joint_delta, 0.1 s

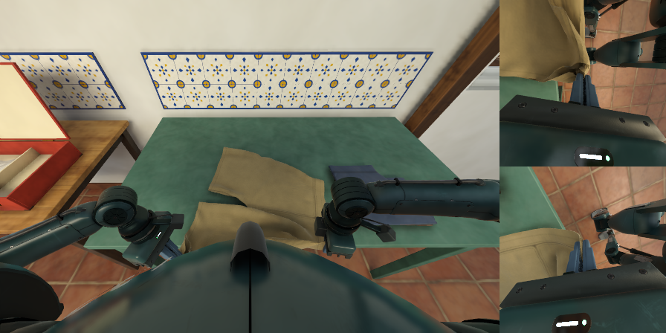R joints 70 57 -100 137 70 -86 3, 252 -207 899, -12 -8 -99, -98 19 11, 3. L joints 13 63 -41 137 72 -84 137, 230 194 893, -19 -28 -94, -97 21 13, 2. Torso joints 454. Base. Head 0 48. Camera 108 0 1380, 67 0 -74, 0 -100 0

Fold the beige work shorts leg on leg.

R500500500500501500499498 L502498500496505496499536 B500500500
